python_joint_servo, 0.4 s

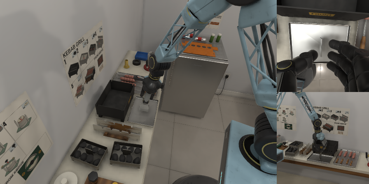R joints 3 27 -18 125 28 19 33, 609 -172 970, 19 -5 -98, 23 -97 9, 23, tips 0 -24 176, 30 22 178, 0 22 178, -30 22 178. Torso joints 555. Base. Camera 350 505 1658, 31 -68 -66, -89 -45 4
arm.servo_j([0.044, 0.477, -0.314, 2.179, 0.489, 0.340, 0.568])
arm.gripper.move(0.023)
arm.move_thumb(0.000, -0.024, 0.176)
arm.move_index(0.030, 0.022, 0.178)
arm.move_middle(0.000, 0.022, 0.178)
arm.move_ring(-0.030, 0.022, 0.178)
torso.move(0.555)
base.move(0.000, 0.000, 0.000)

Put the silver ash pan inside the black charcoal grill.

arm.servo_j([0.069, 0.512, -0.276, 2.171, 0.517, 0.303, 0.547])
arm.gripper.move(0.022)
